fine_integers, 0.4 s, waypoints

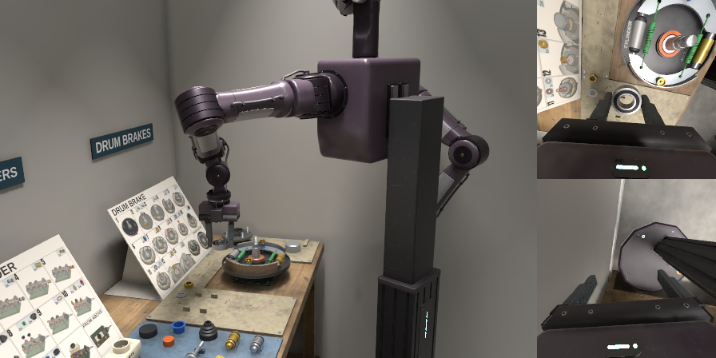R 26 -233 727, 0 -1 -100, -71 71 -1, 110. L 317 329 1000, 0 0 -100, -81 -59 0, 51. Base. Camera -675 1167 1502, 67 -70 -24, -73 -68 -2
2621,-23256,72686,11994,-28994,150,11000,31686,32861,100010,-27943,14243,9,5099,0,0,0

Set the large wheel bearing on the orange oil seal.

2642,-23325,72660,11993,-28997,148,11000,30590,19547,100457,-27062,15991,82,4127,-8,-2,0
